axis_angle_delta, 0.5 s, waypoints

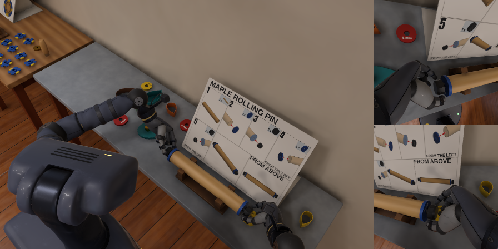R 473 -132 860, -12 70 -70, 99 1 -16, 29, tips 14 17 124, 15 77 126, 7 43 73, -10 40 62, -22 39 56. L 468 229 859, -45 -71 -53, -75 -1 66, 29, tips 15 -16 124, 16 -77 126, 7 -43 73, -10 -40 62, -21 -39 58. Base. Camera 19 -274 1795, 48 44 -76, 68 -73 0

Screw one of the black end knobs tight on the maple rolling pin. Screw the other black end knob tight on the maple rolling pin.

right position: -0.2 0.0 0.0; rotation: 0.02 -1.00 0.00 33.4; gripper: 2.8; thumb: 0.0 0.0 0.0; index: 0.0 0.0 0.0; middle: 0.0 0.0 0.0; ring: 0.0 0.0 0.3; little: 0.0 0.0 0.4
left position: 0.1 0.0 -0.2; rotation: 0.00 1.00 0.00 28.0; gripper: 2.9; thumb: 0.0 0.0 0.0; index: 0.0 0.0 0.0; middle: 0.0 0.0 0.0; ring: 0.0 0.0 0.3; little: 0.0 0.0 0.1
base: 0.0 0.0 0.0
